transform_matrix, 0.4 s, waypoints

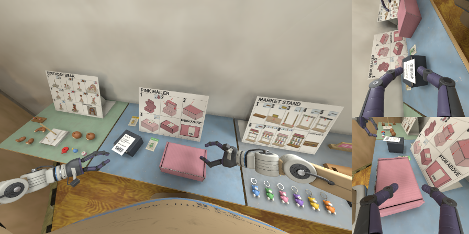R 330 -131 153, 40 72 -56, 89 -45 6, 51, tips 0 -35 146, 0 33 146. L 301 356 112, 53 -76 -37, -38 17 -91, 30, tips 0 24 146, 0 -23 146. Base. Camera 91 3 693, 64 2 -77, 3 -100 0
right matrix: 0.206 0.892 0.403 0.330 0.529 -0.448 0.721 -0.131 0.823 0.065 -0.564 0.153; gripper: 0.051; thumb: 0.000 -0.035 0.146; index: 0.000 0.033 0.146
left matrix: -0.757 -0.382 0.531 0.301 -0.623 0.175 -0.762 0.356 0.198 -0.908 -0.370 0.112; gripper: 0.030; thumb: 0.000 0.024 0.146; index: 0.000 -0.023 0.146
base: 0.000 0.000 0.000

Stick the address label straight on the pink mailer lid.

right matrix: 0.206 0.891 0.404 0.330 0.529 -0.448 0.721 -0.131 0.823 0.065 -0.564 0.153; gripper: 0.052; index: 0.000 0.033 0.147
left matrix: -0.781 -0.294 0.551 0.324 -0.606 0.140 -0.783 0.349 0.153 -0.945 -0.288 0.084; gripper: 0.020; thumb: 0.000 0.019 0.144; index: 0.000 -0.015 0.144
